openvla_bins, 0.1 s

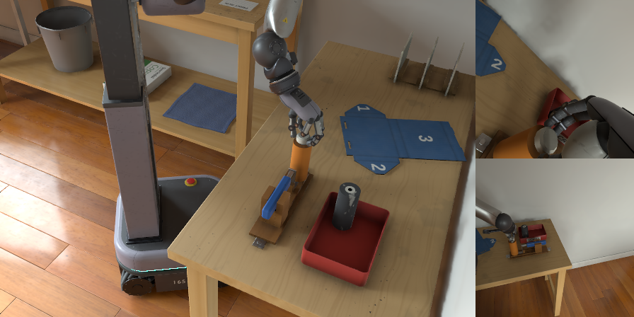R 143 -49 1034, -3 75 66, 78 43 -46, 27, tips 5 19 104, 21 57 105, 4 59 106, -8 37 46. Base. Camera 773, 3 -75 -66

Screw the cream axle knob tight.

127 123 124 128 128 128 173 129 122 129 127 135 129 129 134 129 128 129 129 128 128 128
